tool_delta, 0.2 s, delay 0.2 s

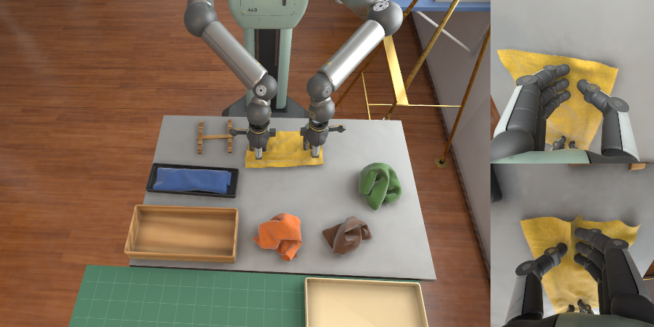R 8 1071 744, -1 100 9, -2 -9 100, 11, tips 0 -17 145, 23 13 147, 0 12 147, -23 9 147. L 202 1071 746, 1 100 8, 2 8 -100, 11, tips 0 16 144, 23 -13 147, 0 -12 147, -23 -8 146. Base. Camera 1870, -3 84 54, 100 4 0

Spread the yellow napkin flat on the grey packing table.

R500496503498500500489t500507500i500492500m500491500r500492499 L500505503502500500489t500494501i500508500m500509500r500508500 B500500500
